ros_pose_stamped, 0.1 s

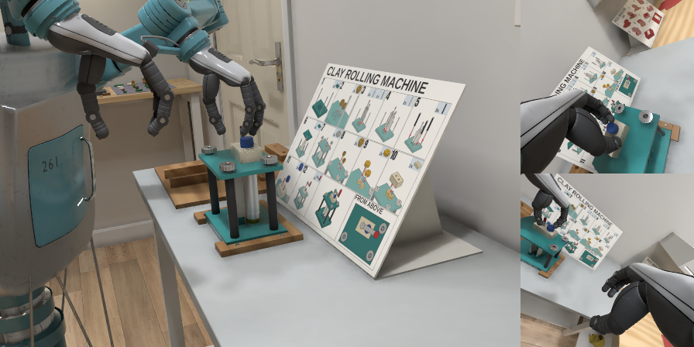R 445 -300 263, 1 0 -100, 97 26 1, 47, tips 15 15 124, 24 78 125, 6 78 125. L 507 -14 195, 0 0 -100, -100 3 0, 32, tips 15 -26 124, 24 -68 125, 7 -79 130. Base. Camera 730 -923 393, -19 94 -29, 98 17 -8
right_pose: {position: {x: 0.4455, y: -0.2996, z: 0.2631}, orientation: {x: 0.610, y: 0.793, z: 0.002, w: 0.002}}
right_gripper: {position: 0.0474}
right_thumb: {thumb_x: 0.0152, thumb_y: 0.0155, thumb_z: 0.1242}
right_index: {index_x: 0.0238, index_y: 0.0777, index_z: 0.1251}
right_middle: {middle_x: 0.0061, middle_y: 0.0780, middle_z: 0.1252}
left_pose: {position: {x: 0.5069, y: -0.0138, z: 0.1949}, orientation: {x: -0.698, y: 0.716, z: 0.000, w: 0.001}}
left_gripper: {position: 0.0324}
left_thumb: {thumb_x: 0.0148, thumb_y: -0.0258, thumb_z: 0.1243}
left_index: {index_x: 0.0237, index_y: -0.0678, index_z: 0.1254}
left_middle: {middle_x: 0.0068, middle_y: -0.0786, middle_z: 0.1305}
base: {forward: 0.0000, left: 0.0000, turn_left: 0.000}

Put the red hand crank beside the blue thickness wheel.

right_pose: {position: {x: 0.4456, y: -0.2995, z: 0.2628}, orientation: {x: 0.610, y: 0.793, z: 0.002, w: 0.002}}
right_gripper: {position: 0.0473}
right_thumb: {thumb_x: 0.0154, thumb_y: 0.0152, thumb_z: 0.1242}
right_index: {index_x: 0.0238, index_y: 0.0779, index_z: 0.1251}
right_middle: {middle_x: 0.0060, middle_y: 0.0780, middle_z: 0.1251}
left_pose: {position: {x: 0.5069, y: -0.0139, z: 0.1948}, orientation: {x: -0.698, y: 0.716, z: 0.000, w: 0.000}}
left_gripper: {position: 0.0278}
left_thumb: {thumb_x: 0.0143, thumb_y: -0.0249, thumb_z: 0.1243}
left_index: {index_x: 0.0237, index_y: -0.0677, index_z: 0.1254}
left_middle: {middle_x: 0.0068, middle_y: -0.0686, middle_z: 0.1255}
